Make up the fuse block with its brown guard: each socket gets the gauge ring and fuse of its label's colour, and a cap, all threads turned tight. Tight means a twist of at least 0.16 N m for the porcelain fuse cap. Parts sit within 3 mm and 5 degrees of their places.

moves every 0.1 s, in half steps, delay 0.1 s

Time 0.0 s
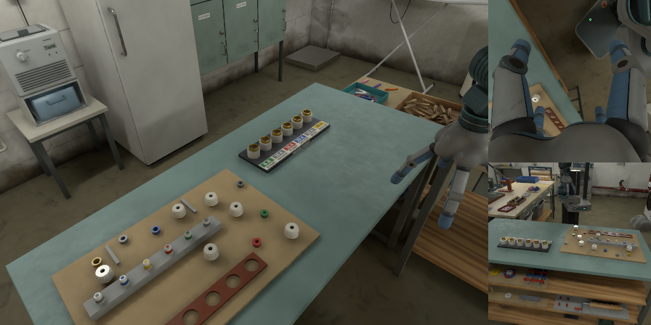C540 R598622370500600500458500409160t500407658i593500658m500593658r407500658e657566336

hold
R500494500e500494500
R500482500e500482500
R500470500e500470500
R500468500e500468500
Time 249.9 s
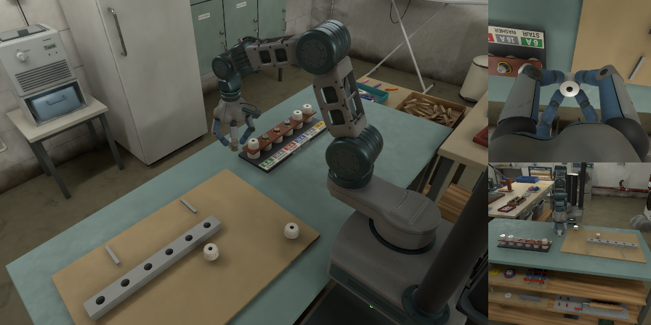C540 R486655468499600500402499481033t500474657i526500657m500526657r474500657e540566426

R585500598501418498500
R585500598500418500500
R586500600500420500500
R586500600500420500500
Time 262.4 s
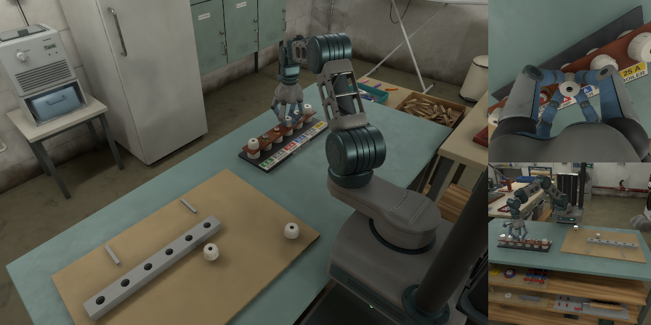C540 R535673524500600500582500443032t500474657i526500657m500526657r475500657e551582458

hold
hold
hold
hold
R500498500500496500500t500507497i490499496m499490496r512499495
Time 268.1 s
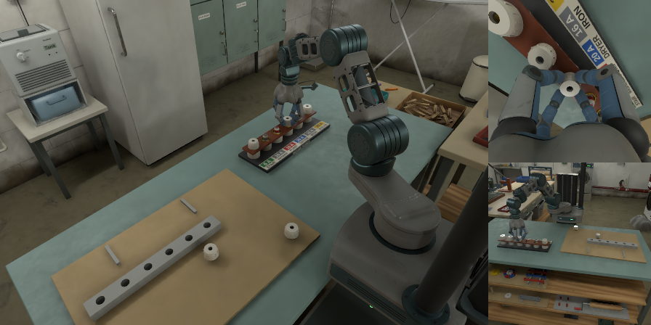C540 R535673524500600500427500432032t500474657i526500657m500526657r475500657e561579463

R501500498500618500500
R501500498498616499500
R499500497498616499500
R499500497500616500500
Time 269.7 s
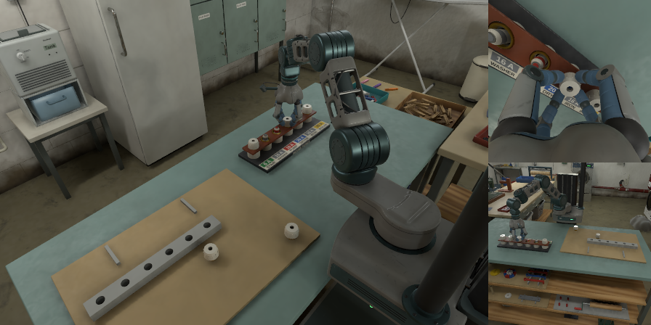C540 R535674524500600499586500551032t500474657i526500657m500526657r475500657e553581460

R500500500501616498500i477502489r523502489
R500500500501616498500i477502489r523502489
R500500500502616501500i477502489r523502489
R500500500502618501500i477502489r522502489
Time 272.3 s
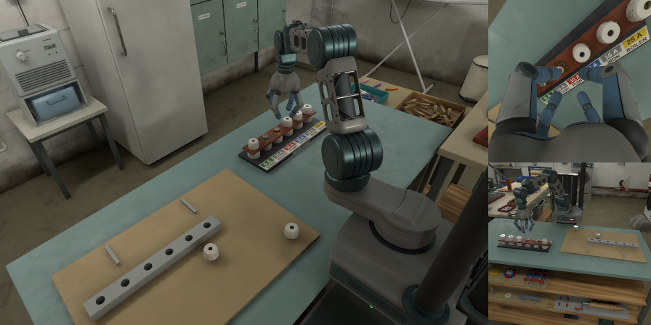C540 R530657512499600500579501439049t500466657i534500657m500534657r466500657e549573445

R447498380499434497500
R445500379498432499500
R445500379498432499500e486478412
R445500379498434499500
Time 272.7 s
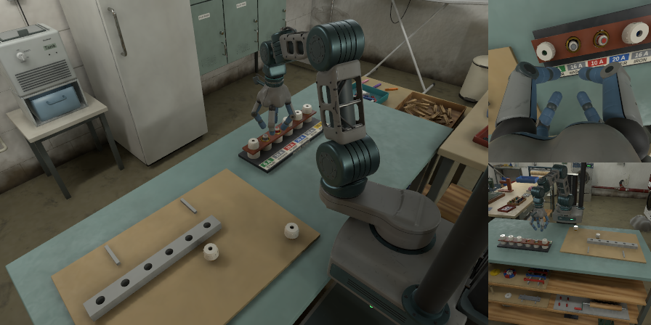C540 R517655484500600501599500488049t500466657i534500657m500534657r466500657e545565425

R445500377498436499500
R447500378498434499500
R447500380498434499500
R445500379498434499500
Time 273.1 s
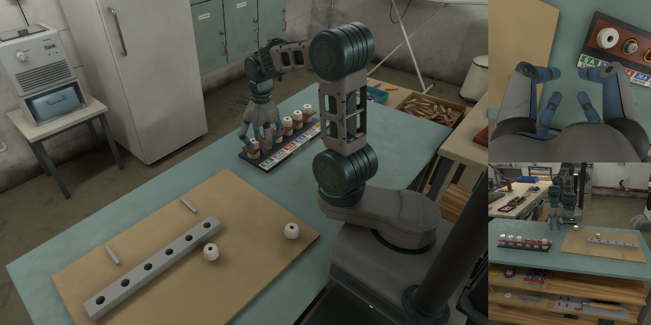C540 R505656458500600501594500535049t500466657i534500657m500534657r466500657e544561407

R445500379498434499500
R447500380498436499500
R447500380498436499500
R447500380498434499500
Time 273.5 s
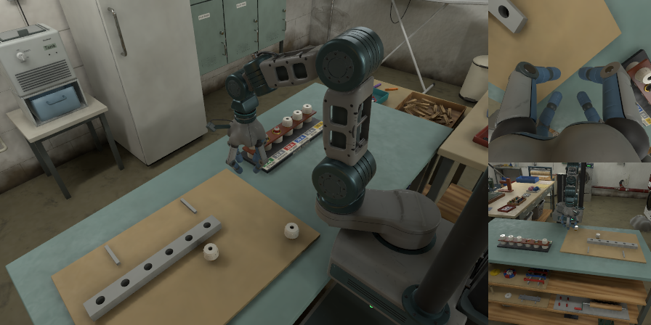C540 R494656433500600501567499574049t500466657i534500657m500534657r466500657e545560394

R445500379498434499500
R445500379497434501500
R445500379499434502500
R446500382499436502500
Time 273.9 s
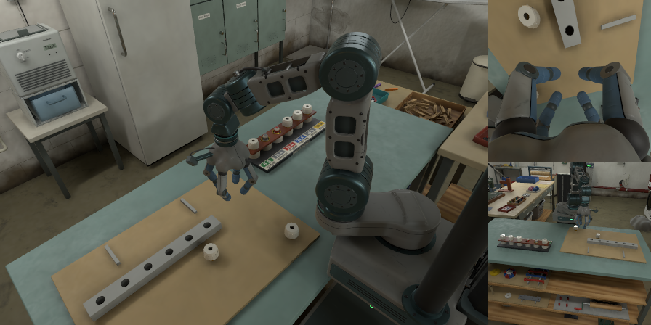C540 R482656408500600500525500597049t500466657i534500657m500534657r466500657e544560385

R448506382498438499500
R451514390498438499500
R460534413499444502500
R472550436499452502500
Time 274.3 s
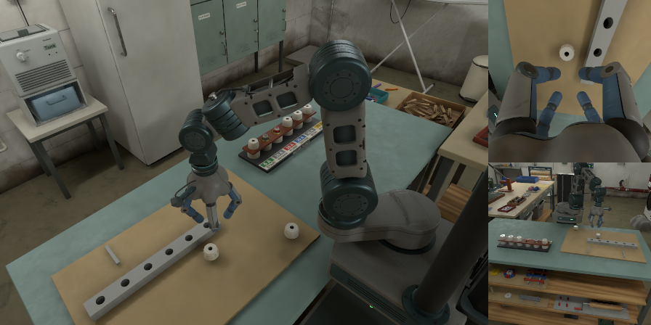C540 R471658384501600500479500598049t500466657i534500657m500534657r466500657e537561379

R487558467497462501500
R495556490497472501500
R499544502499486502500
R502528501
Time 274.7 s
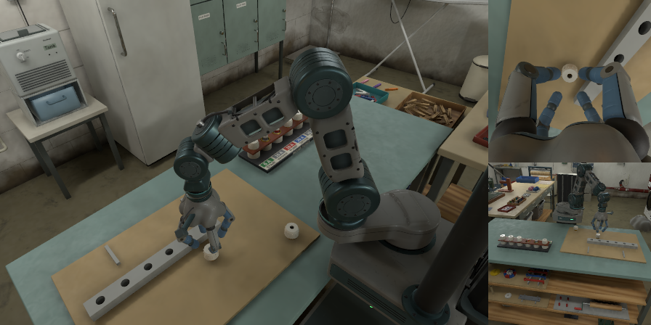C540 R469669378501600500456500590049t500466657i534500657m500534657r466500657e529563377

R500514500
hold
hold
hold
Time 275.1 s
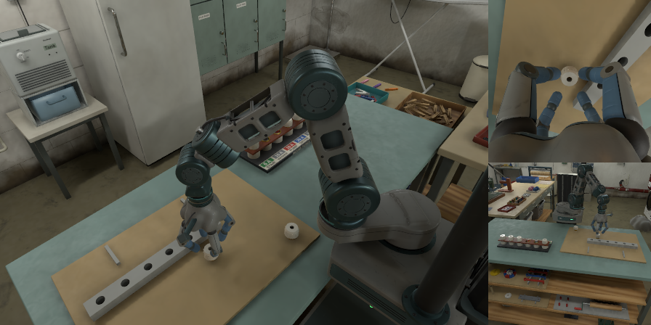C540 R468672378500600500455500589049t500466657i534500657m500534657r466500657e527564377

hold
R502514501
R502530501
R502538501
R502534501
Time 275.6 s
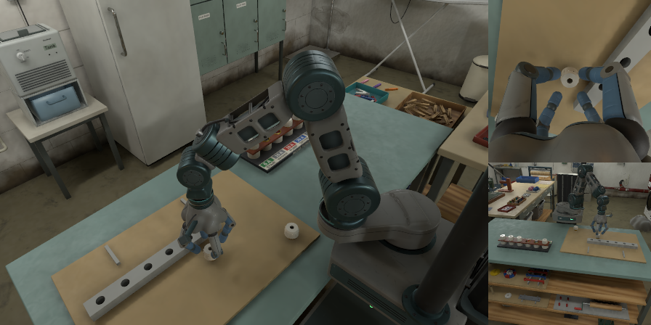C540 R469674378500600500455500589049t500466657i534500657m500534657r466500657e525565377

R500524500
R500514500
R500506500
hold
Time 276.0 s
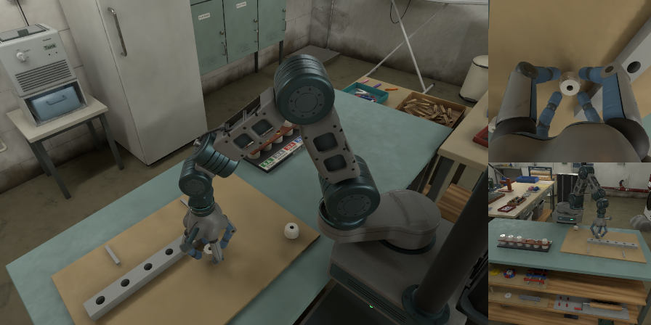C540 R469680378500600500455500589049t500466657i534500657m500534657r466500657e522566377

hold
Rt500504500i496500500m500496500r504500500
hold
Ri496500500m500496500r504500500
Rt500504500i496500500m500496500r504500500
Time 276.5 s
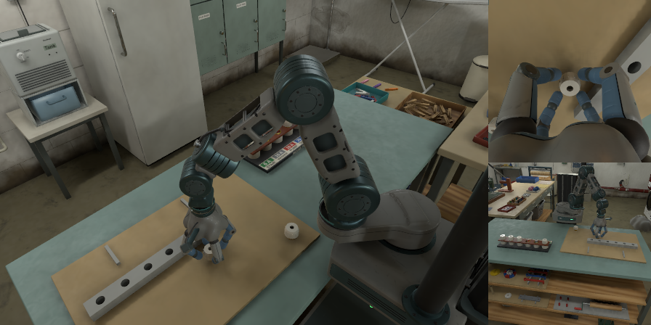C540 R469681378500600500455500589044t500468657i532500657m500531657r468500657e522566377

Ri496500500m500496500r504500500
Rt500504500i496500500m500496500r504500500
Rt500504500i496500500m500496500r504500500
Ri501500500m500501500r504500500
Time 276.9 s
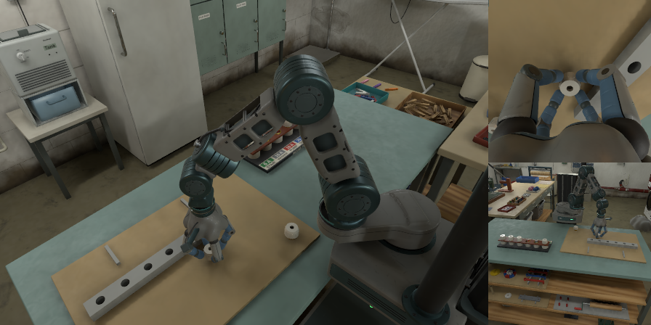C540 R469681378500600500455500589037t500472657i528500657m500528657r472500657e522566377

Rt500501500i498500499m500498499r502500499
Rt500504498i492500497m500491497r507500497
Rt500506497i488500495m500487495r510500495
Ri489500496m500489496
R500496500
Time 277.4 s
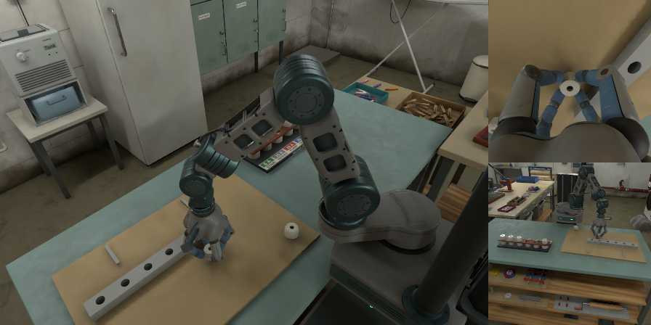C540 R469681378500600500455500589033t500474657i527500657m500526657r475500657e522566377

R500482500
R500462500
R500432500
R500410504500498500500
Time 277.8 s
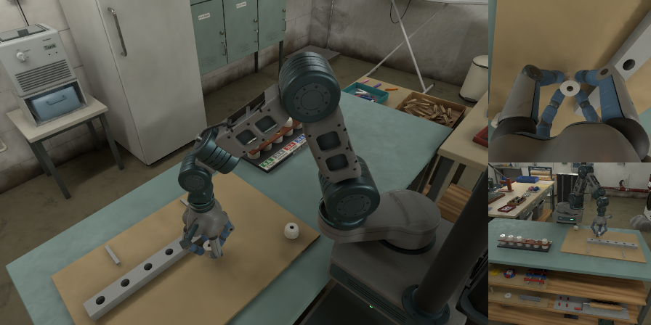C540 R469675378500600500455500589033t500474657i527500657m500526657r475500657e524565377

R511404528501492498500i489500496m500489495r510500496
R524412556501484498500t500507497i488500495m500487494r511500495
R535440590498464499500t500508497i486500495m500486494r513500495
R545472613498444499500i486500494m500485494r514500494
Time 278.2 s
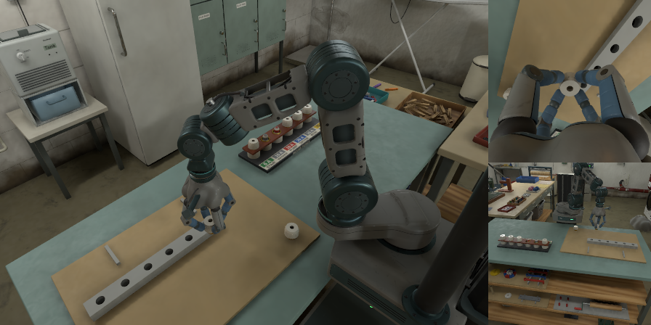C540 R471659383500600500450500587032t500474657i526500657m500526657r475500657e536561380

R549492625501432498500
R550498623501430498500
R548500623501430498500
R550500623501430498500
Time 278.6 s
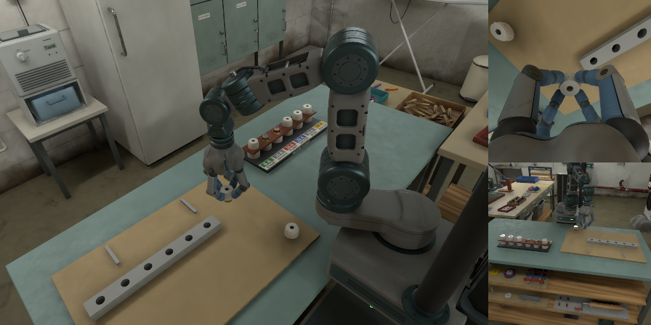C540 R482655411500600499414500551032t500474657i526500657m500526657r475500657e545560391

R550500623502432501500
R551500621502432501500
R548500623500430500500
R548500624501430498500
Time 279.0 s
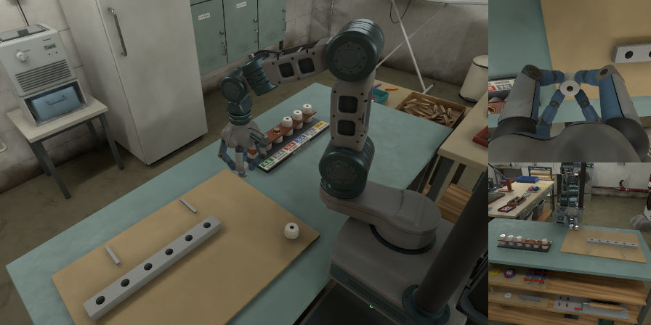C540 R493655436500600500400500504032t500474657i526500657m500526657r475500657e550560404

R550500623500430500500
R551498621502430501500
R551498621502432501500
R548500623502432501500
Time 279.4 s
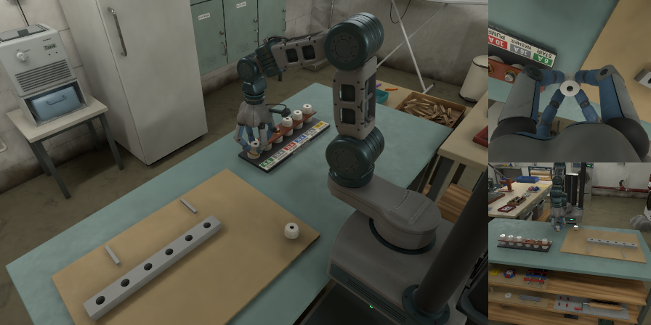C540 R503655462500600499411500455032t500474657i526500657m500526657r475500657e553561418

R548500623502430501500
R548500623502430501500
R548500618502432501500
R545502613502436501500
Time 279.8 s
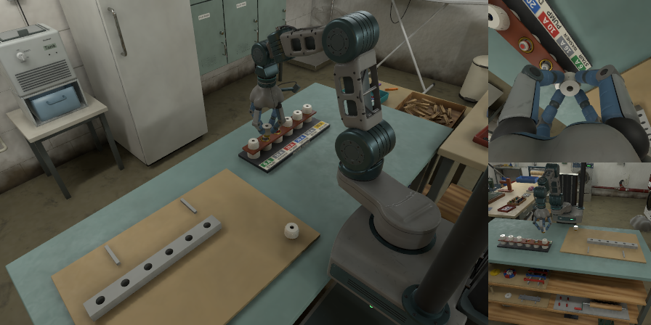C540 R512655484500600499438499421032t500474657i526500657m500526657r475500657e556564434

R540504600502442501500
R534508587502450501500
R524516567503460499500
R519524546503470499500
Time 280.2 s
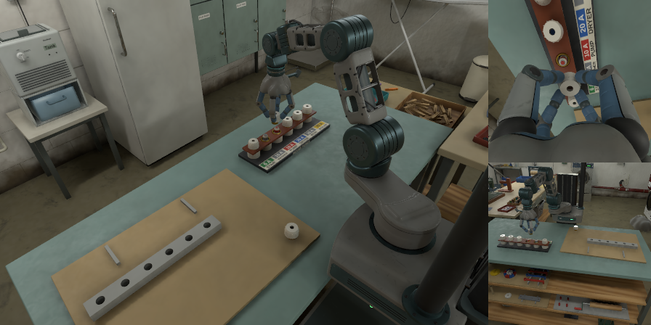C540 R521656506500600499476499403032t500474657i526500657m500526657r475500657e558570448

R509526522502484501500
R504522508
R500512500t500507498i488500495m501488495r511500496
R499504497t500505498i490500496m501490496r508500497
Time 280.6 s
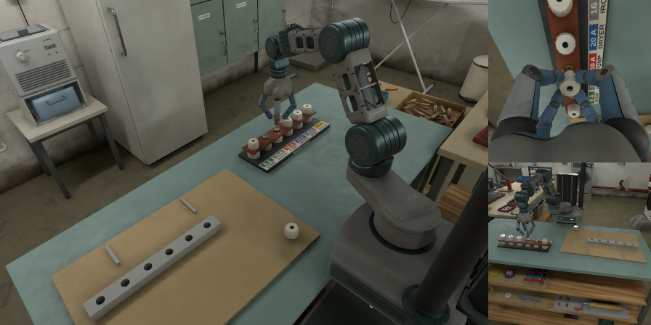C540 R524661512500600500489500401032t500474657i526500657m500526657r475500657e558573453

R498500499m501490496
Rm501490496
Rm501490496
R500506500500490500500
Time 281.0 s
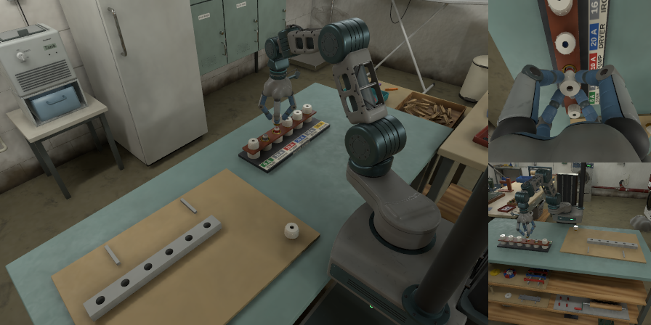C540 R523661512500600500489500401033t500474657i526500657m500526657r475500657e558573453

R500520500500476500500
R498532499500466500500
R498536499500462500500t500506497i489500495m501488495r510500496
R500530500500470500500t500507497i487500494m501487494r512500495
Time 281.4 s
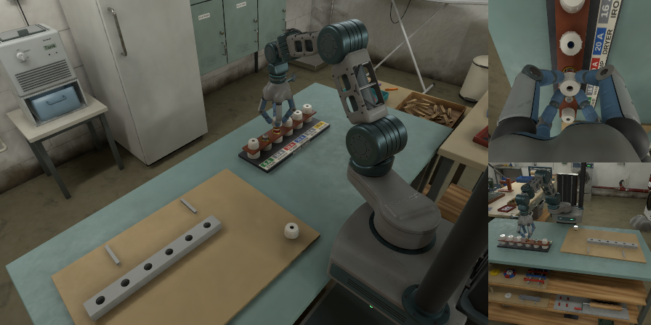C540 R523665512500600500504500400033t500474657i526500657m500526657r475500657e558574455

R500524500500484500500t500508497i486500494m501485494r513500495
R498516499m501485493r513500494
R500510500m501485493
R500506500500512500500m501485493
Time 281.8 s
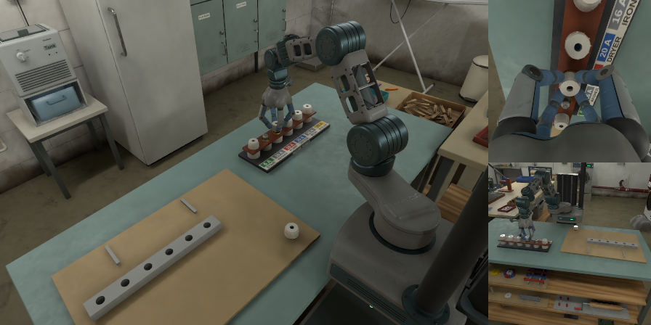C540 R523671512500600500518500402032t500474656i526500657m500526657r475500657e557575456

R500504500500532500500
R498502499500560500500
R500502500500588500500
R500502500500608500500
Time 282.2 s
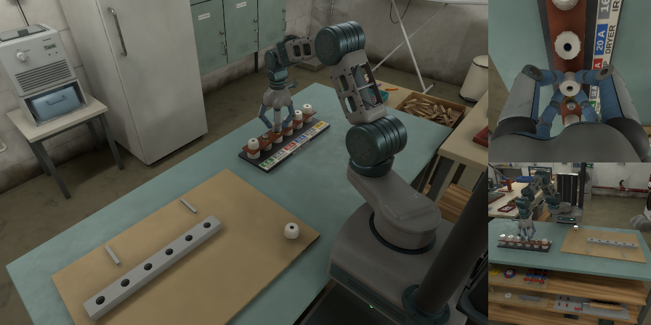C540 R523671512500600500488500401032t500474656i526500657m500525657r475500657e557575456

R500502500500616500500
R500502500500618500500
R500502500500616500500
R500502500500616500500
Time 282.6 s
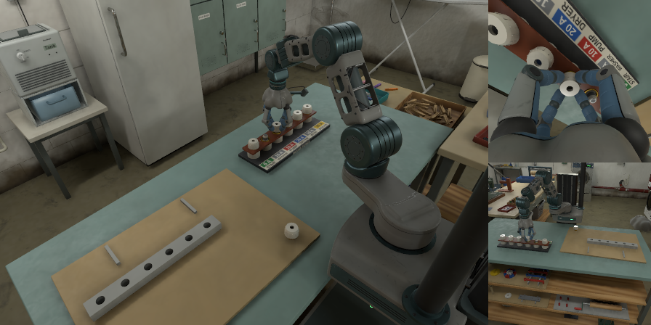C540 R523671512500600500419500442032t500474656i526500657m500525657r475500657e555575455

R500502500500616500500
R500502500500616500500
R500502500500616500500
R500502500500616500500
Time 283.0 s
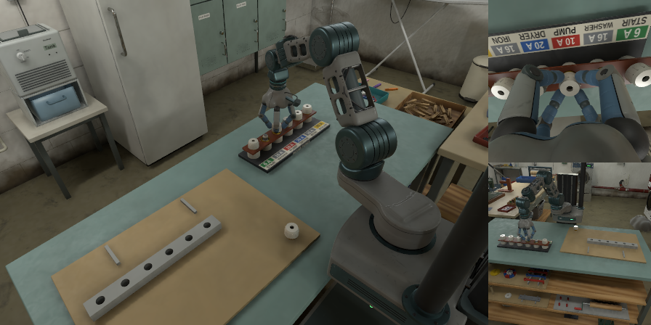C540 R523671512500600500401500511032t500474656i526500657m500525657r475500657e552575454

R500502500500616500500
R500502500500616500500
R498502499500616500500
R498502499500616500500
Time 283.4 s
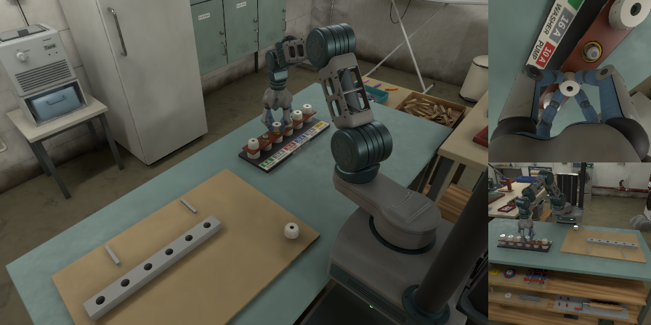C540 R523672512500600500450500587032t500474656i526500657m500525657r475500657e550575453

R498502499500616500500
R500502500500614500500
R500502500500614500500
R498502499500616500500
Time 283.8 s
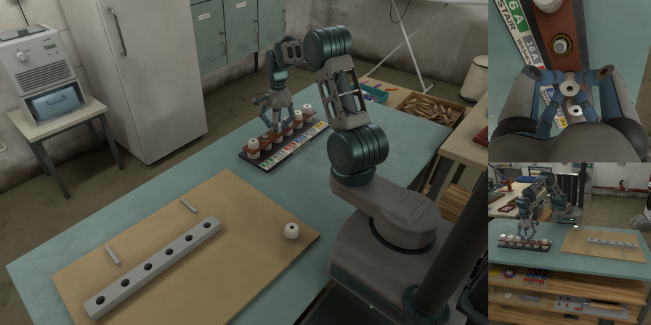C540 R523672512500600500531500595032t500474656i526500657m500525657r475500657e548576451

R498502499500616500500
R498502499500616500500
R498502499500616500500
R498502499500616500500
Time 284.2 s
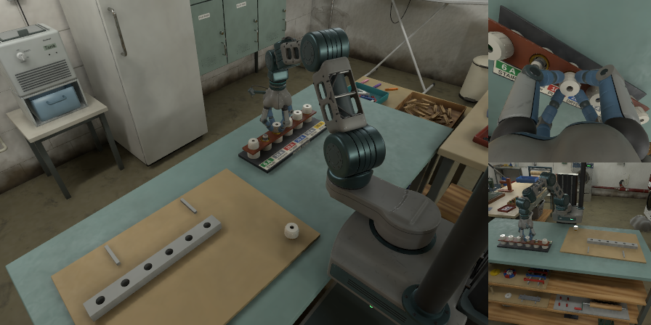C540 R523672512500600500587500550032t500474656i526500657m500526657r475500657e546577451

R498502499500616500500
R498502499500616500500
R498502499500616500500
R498502499500590500500
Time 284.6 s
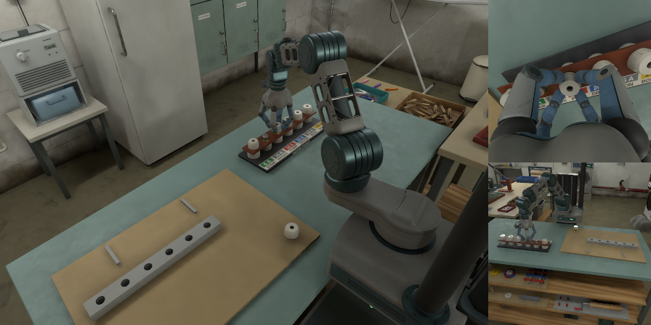C540 R523672512500600500591500459032t500474656i526500657m500526657r475500657e545578450

R500502500500546500500
hold
hold
hold
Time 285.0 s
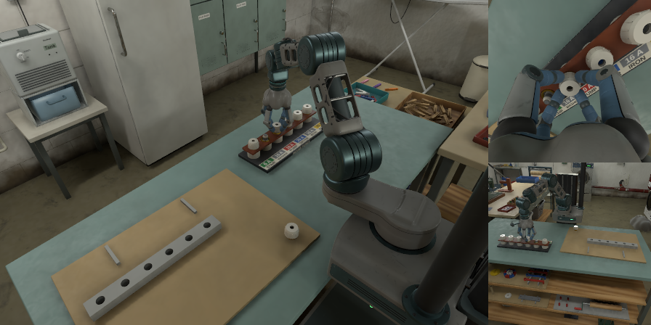C540 R523672512500600500575500433032t500474656i526500657m500526657r475500657e544579449

R498502499500496500500t500504498i493500497m500493497r507500497
R500502500500490500500t500499500i499500500m500501500r499500500
R500502500500478500500t500498500i502500500m500502500r498500500
R499502502500462500500t500496500i504500500m500504500r496500500
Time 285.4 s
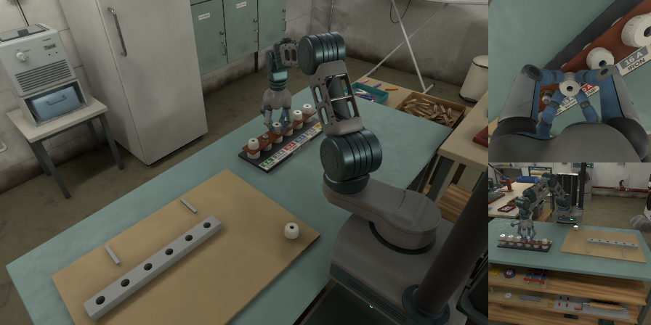C540 R523672512500600500578500437035t500473657i527500657m500527657r474500657e544579449

R499502502500430500500
R500500500500402500500r497500500
R502498501500388500500
R500498500500384500500t500499500i501500500m500502500r498500500e504498501
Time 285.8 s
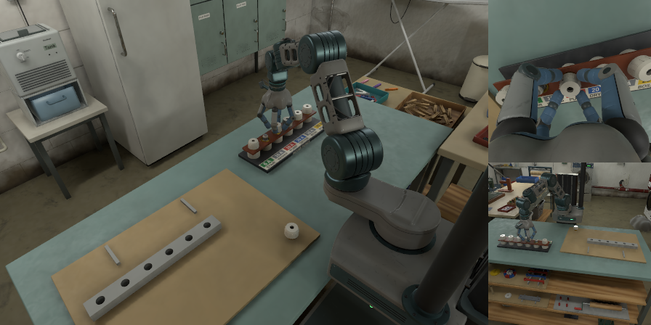C540 R523672512500600500599500487041t500470656i531500657m500530657r470500657e545578450

R500500500500384500500t500498500i502500500r498500500
R500500500500384500500t500498501
R502500501500384500500
R500500500497384501500r499500501
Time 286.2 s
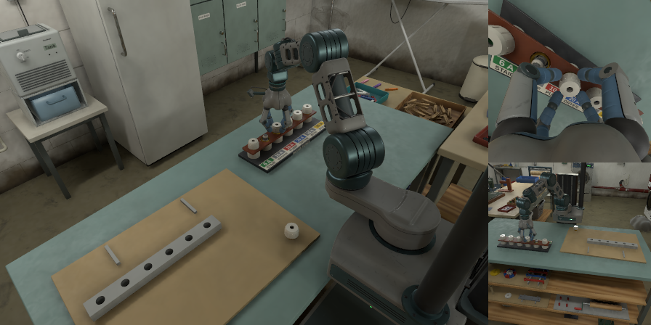C540 R523672512500600500576499565045t500468657i532500657m500532657r468500657e546577450

R498498499498384499500m500501500
R500498500500384500500
R500500500500384500500
R500500500500384500500
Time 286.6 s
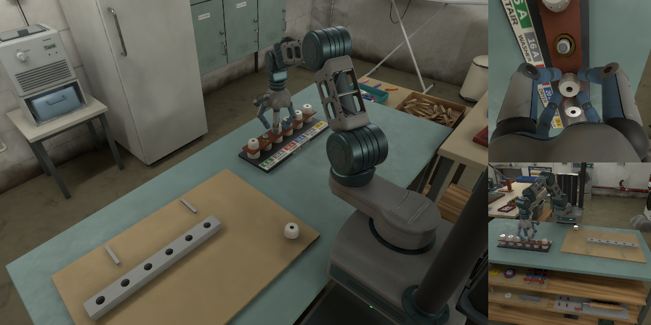C540 R523672512500600500502500600046t500467657i532500657m500533657r467500658e548576451

R500500500500386500500
R500500500498386499500
R500500500498384499500
R500500500500384500500
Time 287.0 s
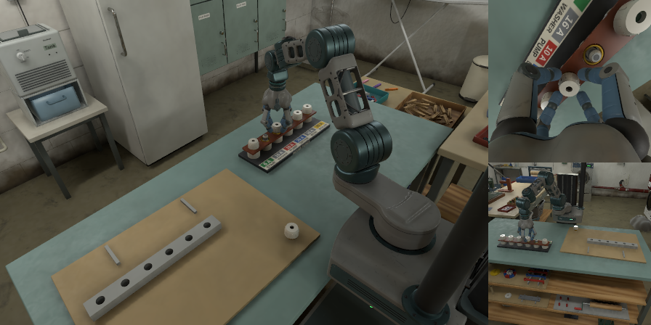C540 R523672512500600500427500569046t500467657i532500657m500533657r467500658e550576453

R500500500500384500500
R500498500500384500500
R500500500500384500500
R502500501500386500500
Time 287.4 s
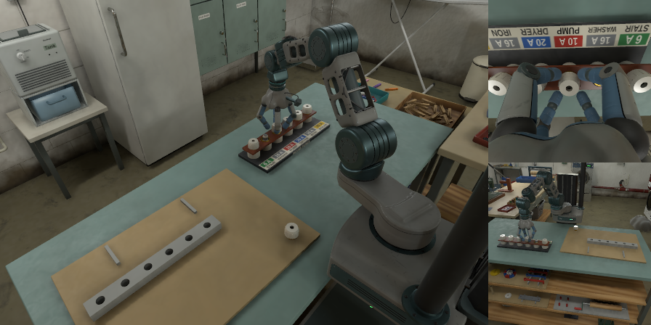C540 R523672512500600500400500492046t500467657i532500657m500533657r467500658e552575454

R500498500500386500500
R500498500500384500500
R500500500500384500500
R500500500500384500500
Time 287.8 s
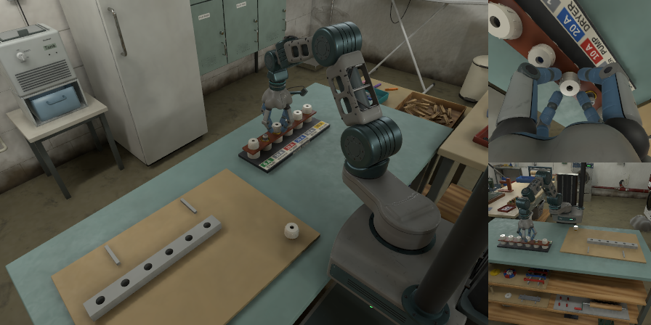C540 R523672512500600500431500427046t500467657i532500657m500533657r467500658e555575455

R500500500500384500500
R501500498500392500500
R500500500500432500500
R500500500500474500500
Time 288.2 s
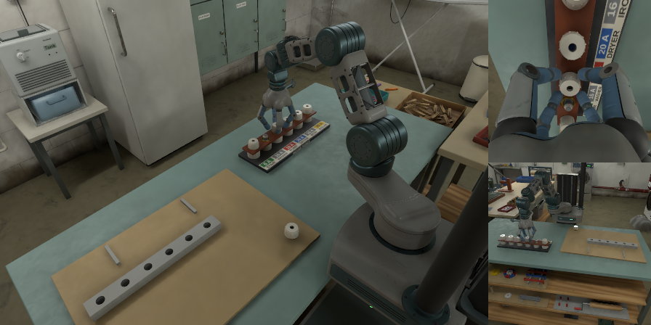C540 R523672512500600500513500401046t500467657i532500657m500533657r467500658e557576456

hold
hold
hold
R500500500500504500500t500505500i496500500m500496500r506500499
R500500500500510500500
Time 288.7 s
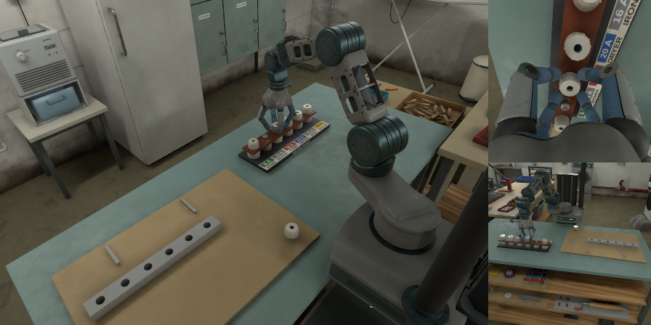C540 R523672512500600500518500402046t500467657i532500657m500533657r467500658e557576456

R500500500500522500500t500505500m500496500r505500500
R500500500500538500500t500505500i496500500m500496500r504500500
R500500500500570500500t500505500i496500500m500496500r504500500
R500500500500598500500t500500499i499500500m500496500r505500500
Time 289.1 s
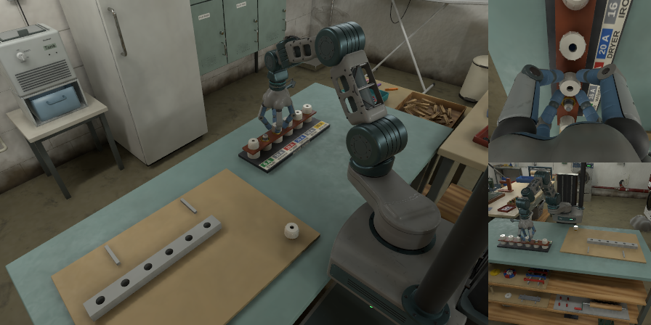C540 R523672512500600500502500400036t500473658i529500657m500528657r473500657e557576456

R501500498500612500500t500502499i498500499m500498499r503500499
R501500498500616500500t500507497i492500496m500492496r508500496
R500500500500616500500t500511496i486500494m500487494r513500493
R500500500500616500500t500511495i485500494m500486494r515500493
